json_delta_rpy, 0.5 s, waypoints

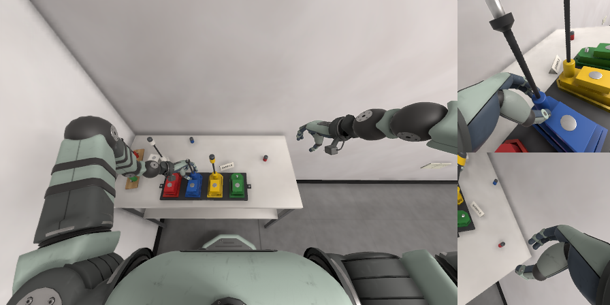R 450 -271 1131, 0 1 -100, 91 42 0, 43, tips 13 11 104, 20 67 106, 6 67 105, -8 34 55. L 456 178 873, -20 -46 -87, -91 41 -1, 34, tips 14 -16 104, 20 -63 106, 5 -63 105, -8 -34 52. Base. Head 0 56. Camera 125 -1 1556, 56 0 -83, 0 -100 0

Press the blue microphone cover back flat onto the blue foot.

{"right": {"position": {"x": 0.1, "y": 0.3, "z": 0.0}, "thumb": {"thumb_x": 0.2, "thumb_y": -0.1, "thumb_z": -0.1}, "index": {"index_x": 0.1, "index_y": 0.2, "index_z": 0.0}, "middle": {"middle_x": 0.0, "middle_y": 0.1, "middle_z": 0.0}, "ring": {"ring_x": 0.0, "ring_y": 0.0, "ring_z": 0.1}}, "left": {"position": {"x": 0.0, "y": 0.5, "z": 0.3}, "rotation": {"roll": 0.0, "pitch": 0.1, "yaw": 13.1}, "grip": 0.42, "thumb": {"thumb_x": -1.8, "thumb_y": -0.2, "thumb_z": 0.0}, "index": {"index_x": 0.0, "index_y": 0.6, "index_z": 0.1}, "middle": {"middle_x": 0.0, "middle_y": 0.9, "middle_z": -0.3}, "ring": {"ring_x": 0.0, "ring_y": 0.1, "ring_z": 2.7}}, "base": {"forward": 0.1, "left": 0.0, "turn_left": 0.0}}
